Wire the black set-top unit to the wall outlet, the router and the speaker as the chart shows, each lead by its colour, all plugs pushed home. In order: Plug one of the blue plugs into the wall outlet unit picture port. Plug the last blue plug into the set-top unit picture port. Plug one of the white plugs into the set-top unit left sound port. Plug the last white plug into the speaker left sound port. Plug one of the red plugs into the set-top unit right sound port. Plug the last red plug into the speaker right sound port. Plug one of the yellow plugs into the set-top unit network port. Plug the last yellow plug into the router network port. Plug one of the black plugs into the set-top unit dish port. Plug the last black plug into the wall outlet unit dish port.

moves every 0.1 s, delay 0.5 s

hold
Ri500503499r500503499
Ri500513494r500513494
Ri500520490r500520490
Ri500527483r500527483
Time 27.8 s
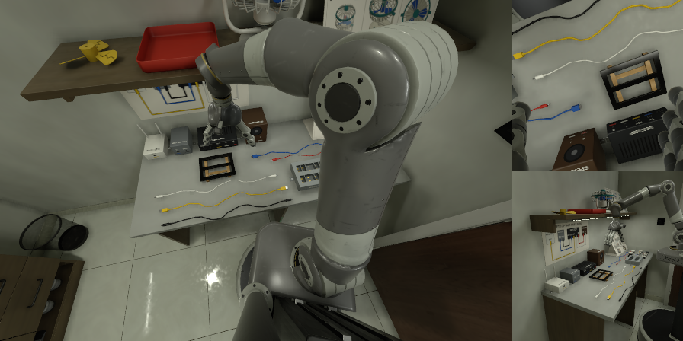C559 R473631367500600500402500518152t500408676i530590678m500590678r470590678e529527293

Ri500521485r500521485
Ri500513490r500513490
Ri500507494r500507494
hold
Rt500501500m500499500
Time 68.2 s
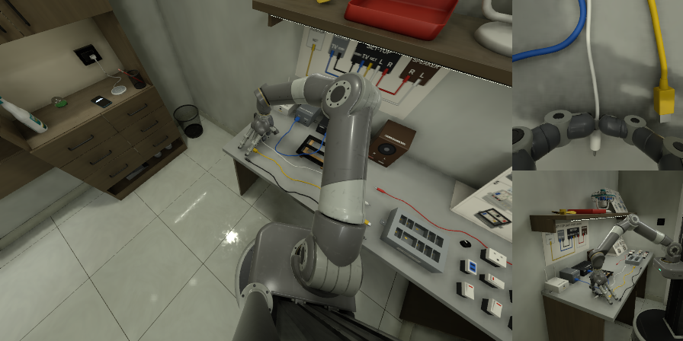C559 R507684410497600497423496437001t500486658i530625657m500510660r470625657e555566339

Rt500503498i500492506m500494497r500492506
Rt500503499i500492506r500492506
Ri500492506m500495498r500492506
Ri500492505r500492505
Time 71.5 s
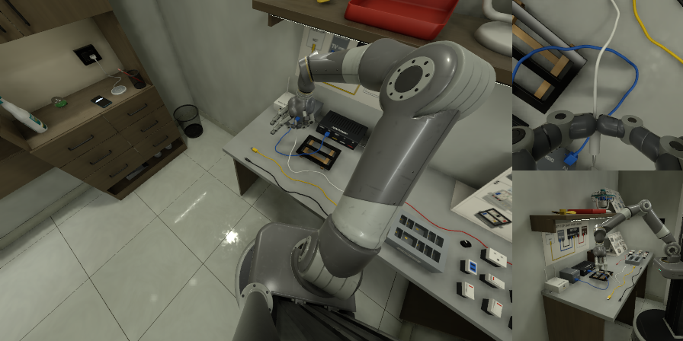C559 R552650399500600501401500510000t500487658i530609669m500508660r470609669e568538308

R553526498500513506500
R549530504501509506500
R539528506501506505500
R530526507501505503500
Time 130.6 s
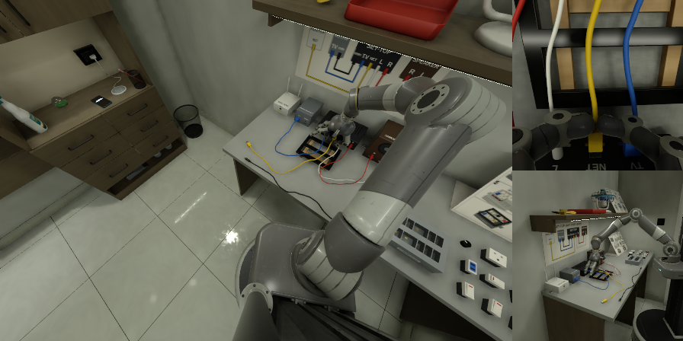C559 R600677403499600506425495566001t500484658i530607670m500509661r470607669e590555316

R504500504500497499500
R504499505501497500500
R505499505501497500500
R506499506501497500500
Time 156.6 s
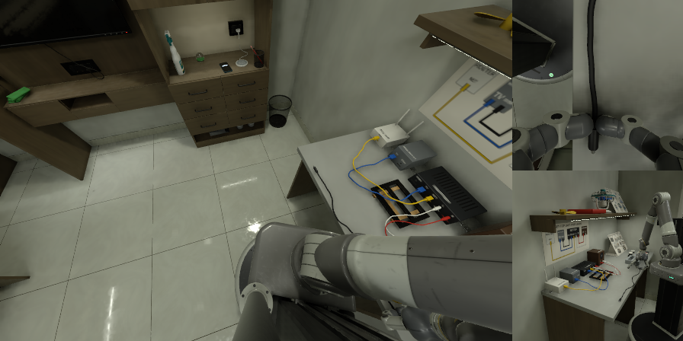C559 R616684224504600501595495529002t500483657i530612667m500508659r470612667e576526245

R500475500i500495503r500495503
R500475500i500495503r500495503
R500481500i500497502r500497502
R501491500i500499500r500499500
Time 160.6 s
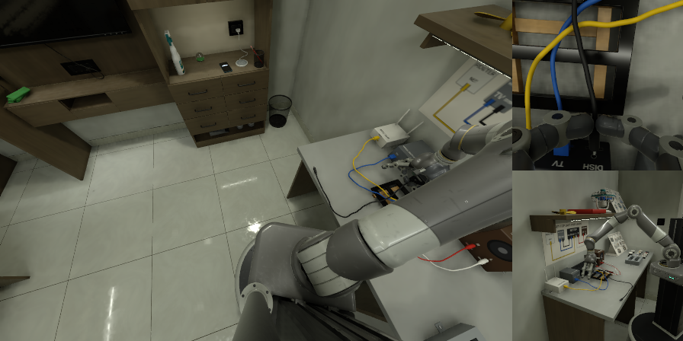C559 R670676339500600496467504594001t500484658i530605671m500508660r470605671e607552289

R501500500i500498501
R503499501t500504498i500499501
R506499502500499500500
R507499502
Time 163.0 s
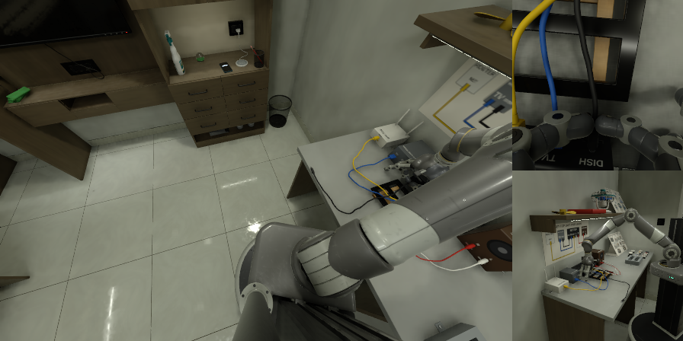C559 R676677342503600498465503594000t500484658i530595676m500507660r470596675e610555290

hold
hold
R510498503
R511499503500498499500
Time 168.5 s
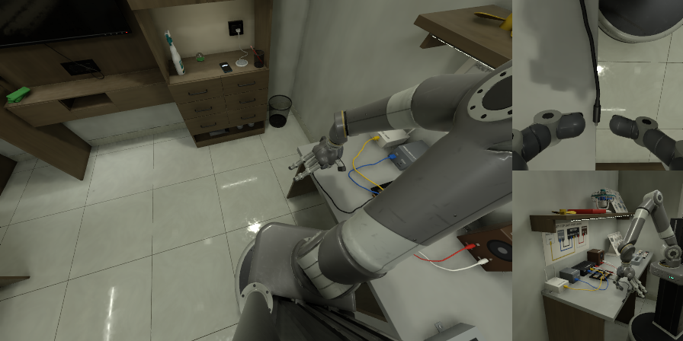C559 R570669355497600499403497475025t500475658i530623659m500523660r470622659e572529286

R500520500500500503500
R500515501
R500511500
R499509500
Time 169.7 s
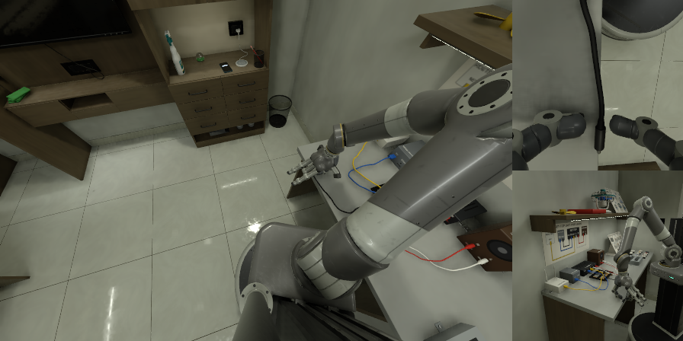C559 R570684356490599498404489475024t500476657i530623659m500523660r470622659e584538296

Rt500502501m500495500
Rt500503501m500495500
Rt500503501m500501500
Rt500504501
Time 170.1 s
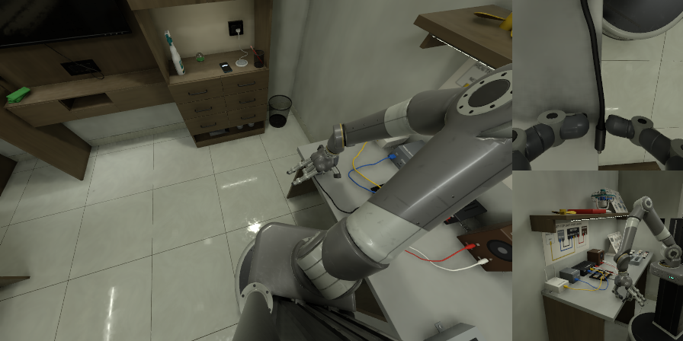C559 R571684356490599498404490475013t500480657i530622660m500516660r470624657e584538296

Rt500504501
Rt500504501
Rt500504501
Rt500504501
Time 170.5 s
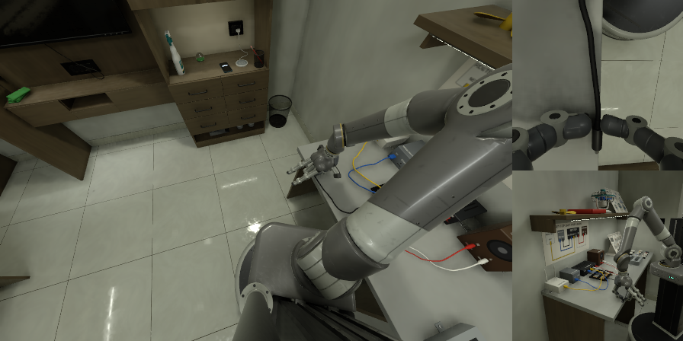C559 R571684356490599498404489475007t500483657i530622660m500513660r470625657e584538296

hold
Rt500499500m500497499
Rt500500499i500500499m500494497r500496504
Ri500498502r500493506
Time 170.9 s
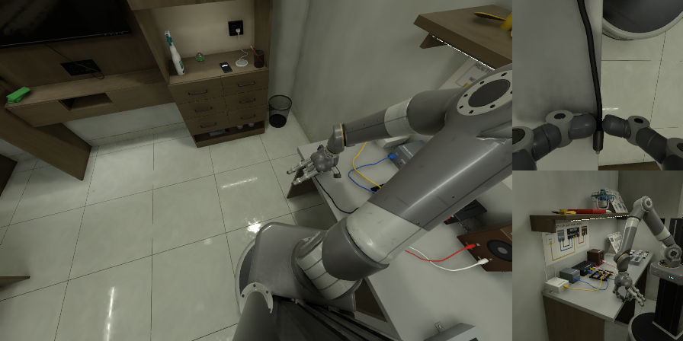C559 R571684356490599498404489475004t500487657i530622660m500515660r470625657e584538296

Rt500501499i500498502r500493506
Ri500499501r500495504
Ri500499501r500495504
hold
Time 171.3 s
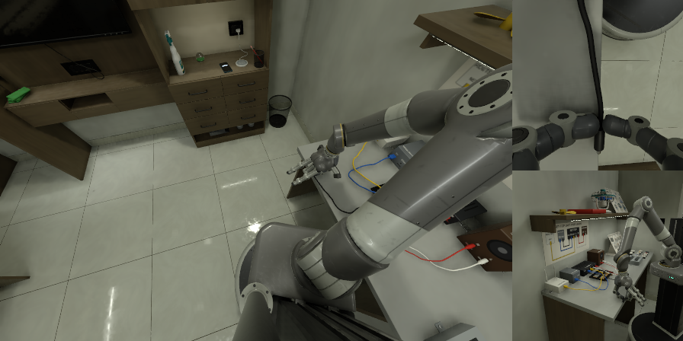C559 R570685356489599498404489475002t500489657i530621660m500514660r470624657e584538296

Ri500499501
R500496500
R500492500
R500490500
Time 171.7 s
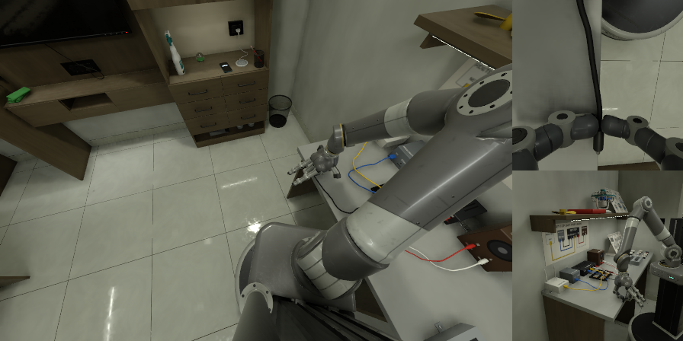C559 R570685356489599498404489475002t500489657i530618663m500514660r470616665e584538296

R500488500i500498501r500498501
R500482500i500497502r500497502
R500476500i500497502r500496503
R500474500i500494504r500495503
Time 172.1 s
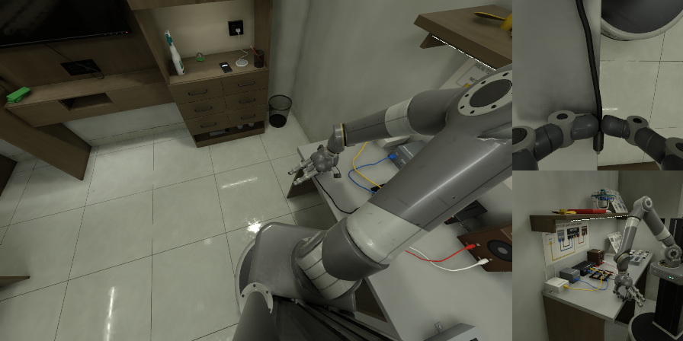C559 R570683356489599498404489475002t500489657i530617664m500513659r470614666e583537295

R500478500i500493504r500496502
R500487500r500498501
Ri500495503r500497502
Ri500495503m500497499r500496502
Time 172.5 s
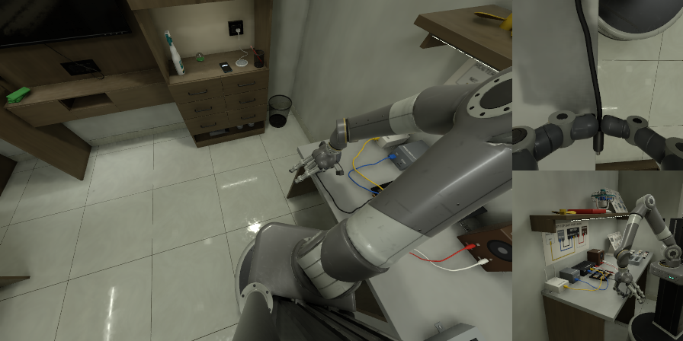C559 R570675356489599498404489475002t500489657i530614665m500513659r470611668e580534290

Rr500497501
R501499500r500498501
R506496501500504499500
R511493502500509498500
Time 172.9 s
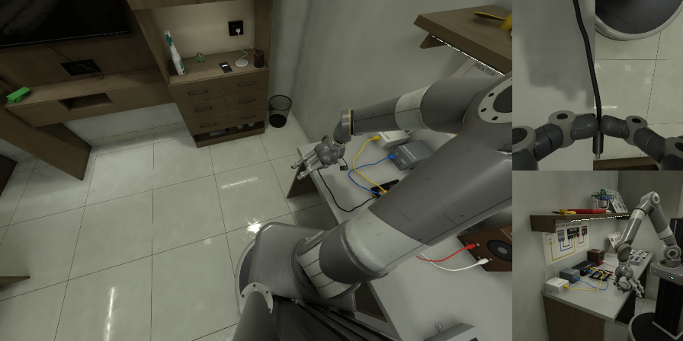C559 R570669356489599498404489475000t500489657i530607670m500512659r470607670e577531286

R517489503500514498500
R522485505500518497500t500502499i500498501m500496498r500498501
R527482506500522496500t500503499i500496502m500495498r500496502
R529481506499523496500i500494503m500494497r500495502
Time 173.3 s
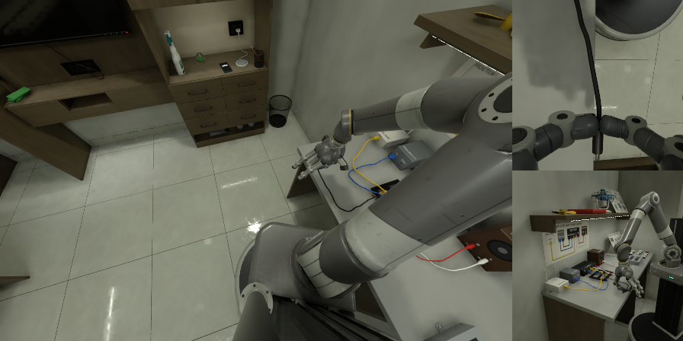C559 R571668356490599498403490477000t500489657i530603672m500512659r470603672e577531286

R531483505499524497500t500504498r500495502
R532485504499524497500t500505497i500496502m500493496r500496502
R533488502499524497500i500497501m500492496
R534491501499524498500r500498501
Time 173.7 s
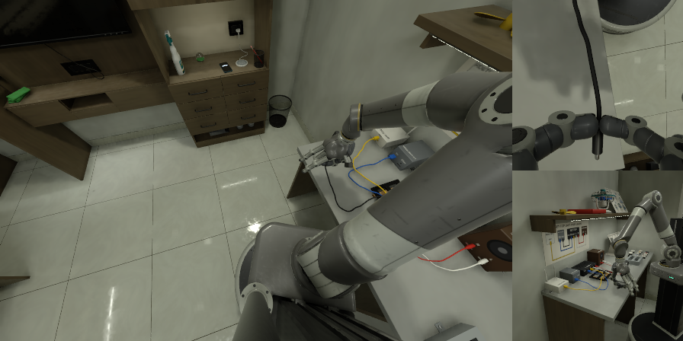C559 R581662358494600501400494504000t500489657i530601673m500512659r470601673e573529284

R536494500499524498500
R537496498499523499500
R537498497500523499500
R538500496500524499500
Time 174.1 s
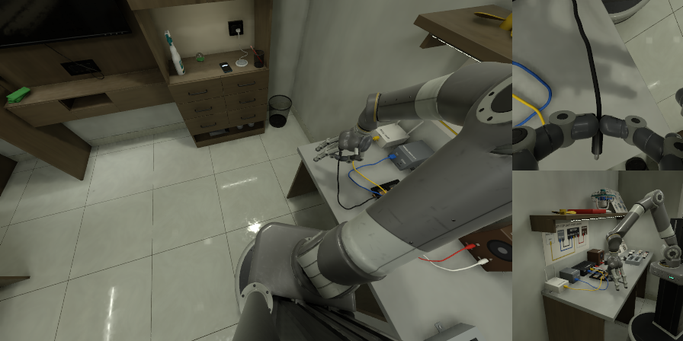C559 R595655360499600500409499541000t500489657i530596676m500512659r470596675e572528283

R540501496500524500500
R542502497502523501500
R549509500506521502500
R555516502510517503500e535517497
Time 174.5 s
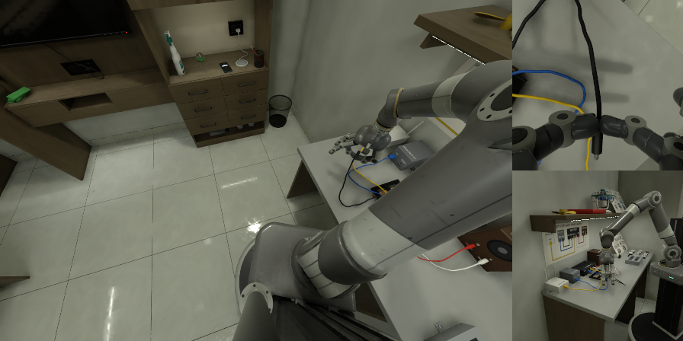C559 R614653359500600500433500574000t500489657i530595676m500512659r470595676e576530284

R556522505513511504500e542521491
R554526506516506504500
R545526507515503503500
R535524506512502502500
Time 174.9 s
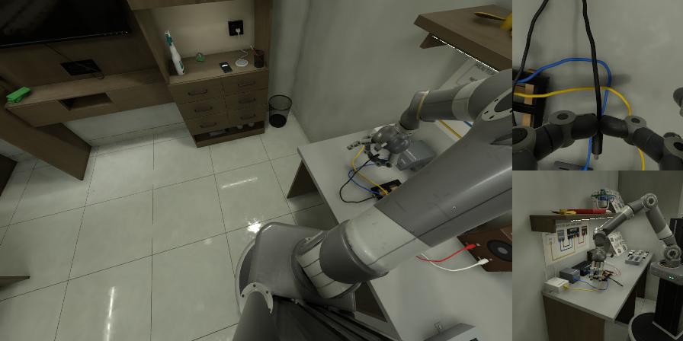C559 R631655358498600504459496591000t500489657i530595676m500512659r470595676e585534286

R525523505508501500500
R518524504505500500500
R512523505
R509520504
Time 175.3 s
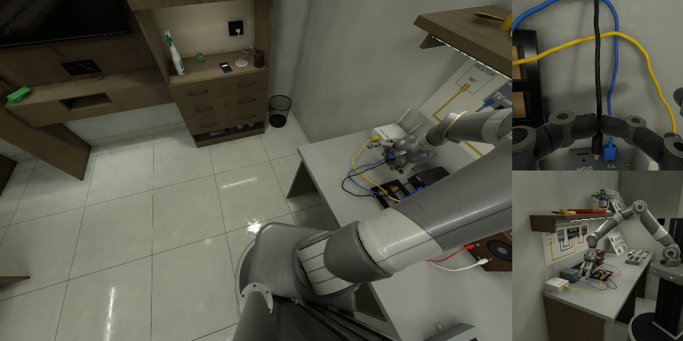C559 R656667362493596525472474592000t500489657i530595676m500512659r470595676e603546282

R504511502
hold
hold
hold
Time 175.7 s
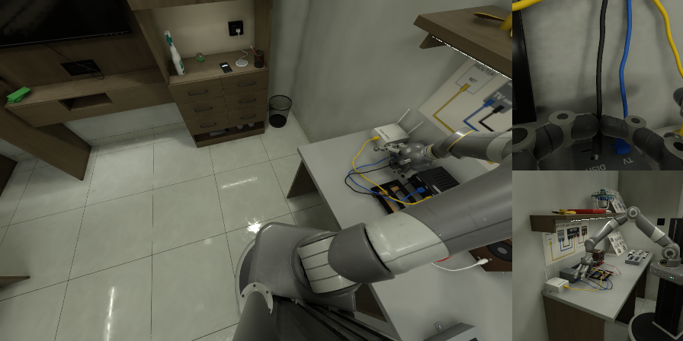C559 R663676363492595531473468591000t500489657i530595676m500512659r470595676e613555282

R500500500
R501500500501500499500
R504500501
R505500502501500499500
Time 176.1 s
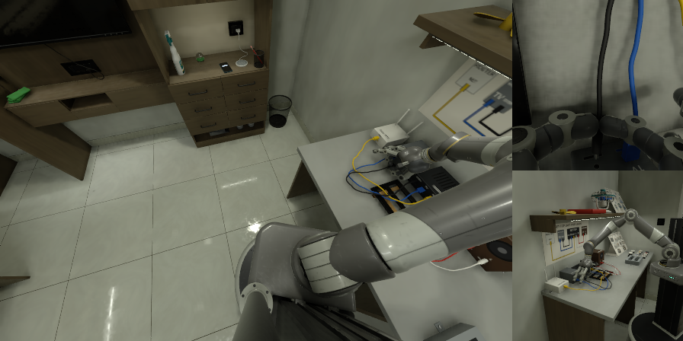C559 R664679364492595531473468591000t500489657i530595676m500512659r470595676e615557282

R505501503
R505501502500500499500
R504500501
R503500501
R503500501
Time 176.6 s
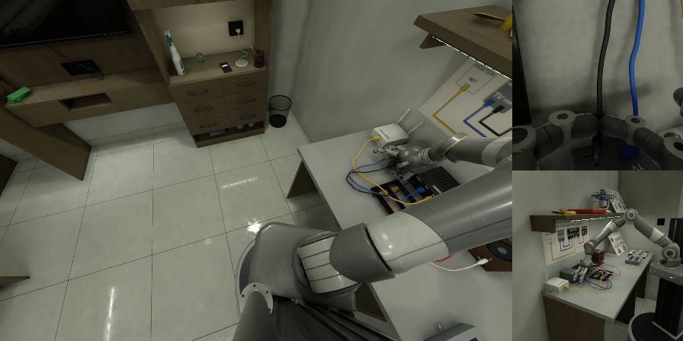C559 R665679364493594532473467590000t500489657i530595676m500512659r470595676e615557282

R503500501
R502499502
R502498502
hold
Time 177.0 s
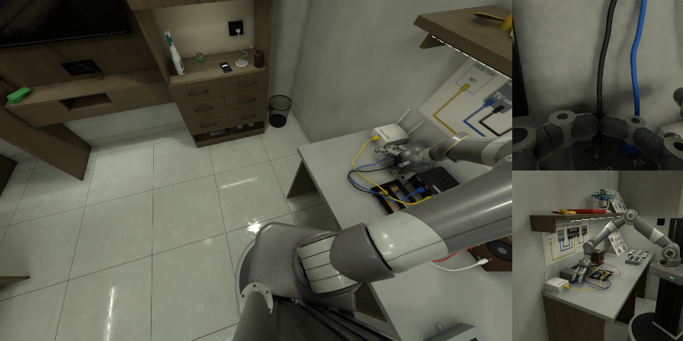C559 R667679365494594532472467590000t500489657i530595676m500512659r470595676e616558283

hold
R504499501501499499500
R505499501501498499500
R506498501500497499500
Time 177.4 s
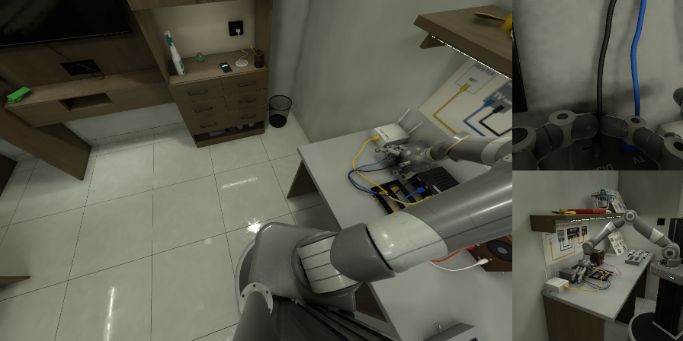C559 R668679366494594532472467590000t500489657i530595676m500512659r470595676e616559283

R507497502500497499500
R508497502500497499500
R510497502501497499500
R511497503501497498500
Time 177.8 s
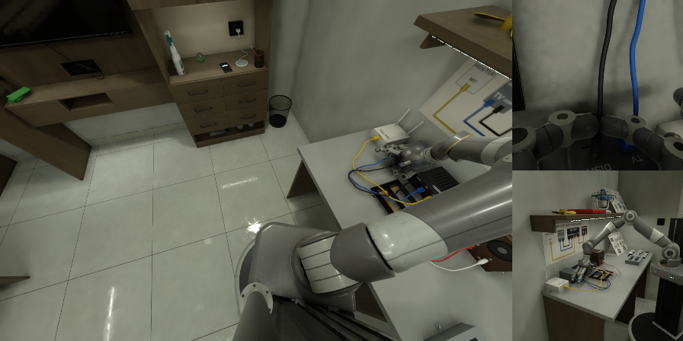C559 R668680366494594533471467590000t500489657i530595676m500512659r470595676e617559283

R512496503500497498500
R514496503500497498500
R515496503501497498500
hold
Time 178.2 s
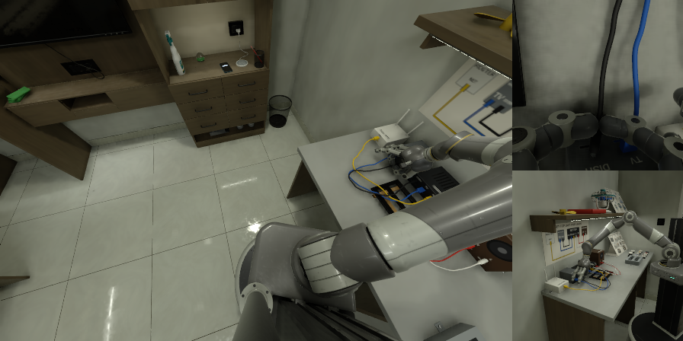C559 R669680366492594532467467588000t500488658i530595676m500512660r470595676e618561283

hold
R514493501
hold
hold
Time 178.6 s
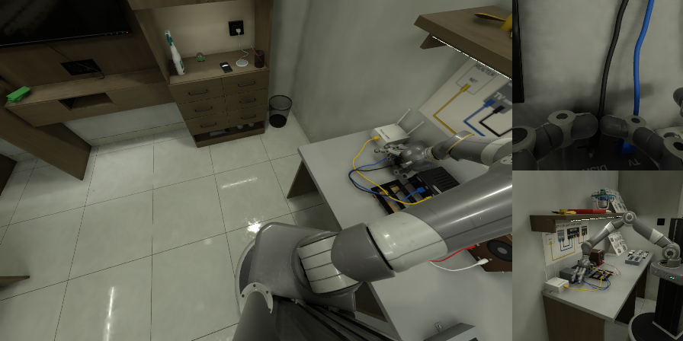C559 R669680367491594532463467587001t500488658i530595676m500512660r470595676e619562283

hold
R513491500501499498500
R514489500
R515488499500499497500
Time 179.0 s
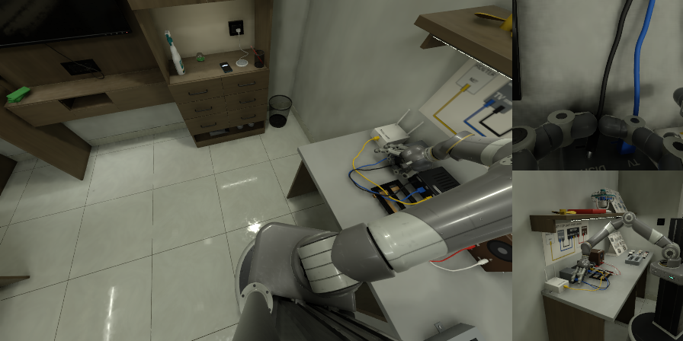C559 R669680367491594532463467587000t500487660i530595676m500511659r470595676e619563283

R516487499500498497500t500505495i500503499m500498498r500502499
R517488499501500497500t500505495i500508496m500498499r500508496
R514493497t500506496i500510495m500492496r500510495
R510500496500502499500m500486493r500508496
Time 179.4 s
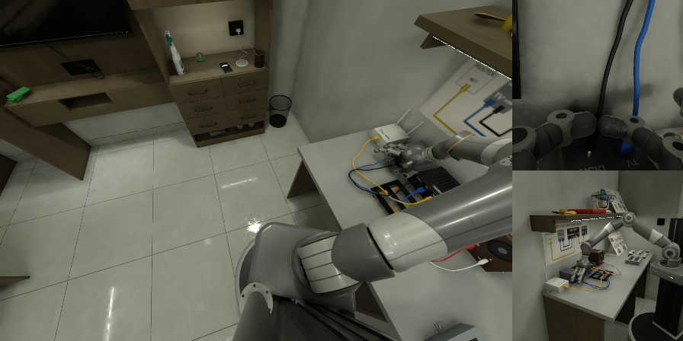C559 R669680367490594532462466586000t500487661i530595676m500510659r470595676e619563283

R509501497500503499500t500503499i500503498m500484492r500503498
Ri500499501m500483491r500499500
R510499496t500502500i500497502m500483491r500497502
Rt500502499i500495503m500483490r500496503
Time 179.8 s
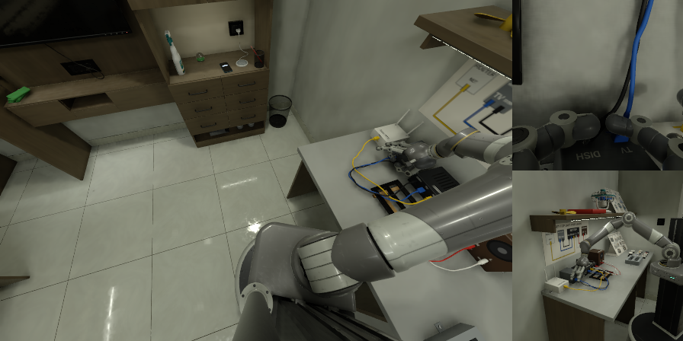C559 R671677368491594532460467585004t500492656i530603672m500520664r470603672e619562283

Ri500494503m500482490r500495503
Ri500495502r500495503
Ri500496502r500496502
Ri500497501r500497501
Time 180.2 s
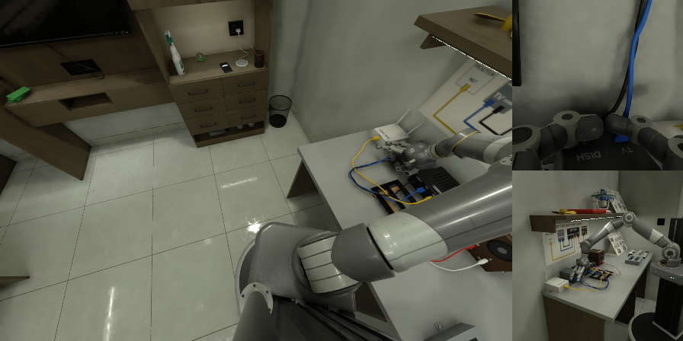C559 R671678368491594533461467586001t500494655i530604672m500519664r470603672e619562283

R506499495i500498501
Ri500498501r500498501
R506498495
hold
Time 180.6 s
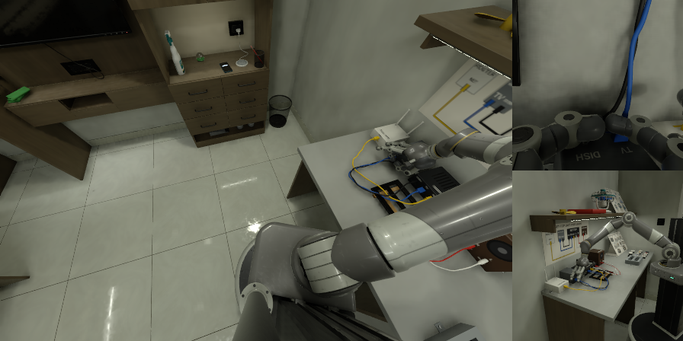C559 R671678368491594533461467586000t500495655i530597675m500518664r470598675e619562283

R501500500500500500500r500499500
hold
R503499498
hold
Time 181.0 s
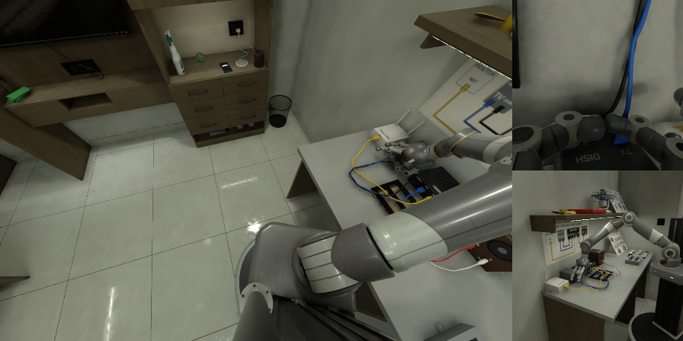C559 R670678368491594533461467586000t500495655i530595676m500517664r470595676e618562283

hold
R503494496i500498501m500489493r500498501
R502489493t500498501i500495502m500492495r500495502
R501485492498501499500t500494502i500504498m500496496r500504498
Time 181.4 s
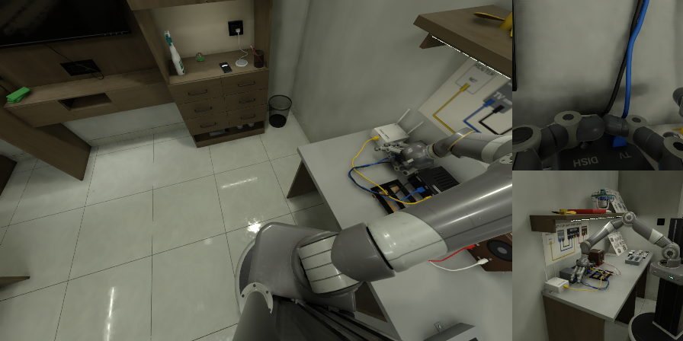C559 R669678368491594532461467586000t500495655i530594676m500513662r470594676e618562284

R498486492495502499500t500487503i500519490m500503497r500517491
R492484493492504498500t500484503i500524486m500508499r500524486
R486482493489505498500i500524484m500509500r500519488
R485480493486505497500t500492500r500514490
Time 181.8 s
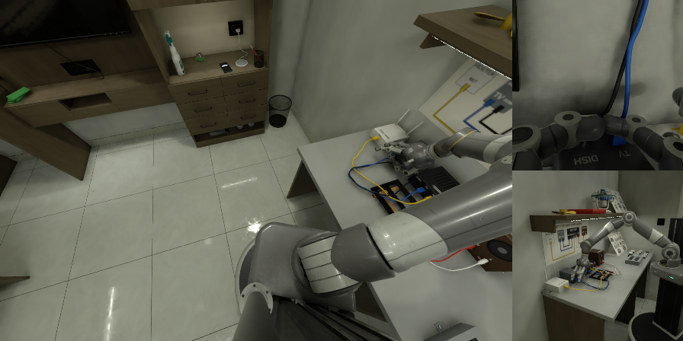C559 R669676367491594532461467586000t500494655i530593677m500513662r470592677e617560283

R485481492486505497500t500496500i500509493m500503500r500509493
R487483493488504498500r500507495
R491487495490503499500r500505496
R496493498
